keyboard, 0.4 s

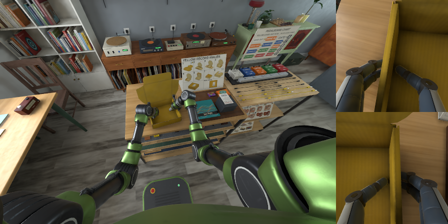R 63 753 579, -2 92 40, 92 -14 37, 20, tips 0 -18 143, 12 20 146, -12 19 146. L -138 754 496, -26 92 30, 92 14 38, 19, tips 0 16 143, 12 -20 146, -12 -21 146. Base. Head -10 54. Camera 774, 0 81 59, 100 0 0

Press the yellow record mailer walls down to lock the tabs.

R> z12 thumb 0 -4 2 L> z14 thumb 0 7 2
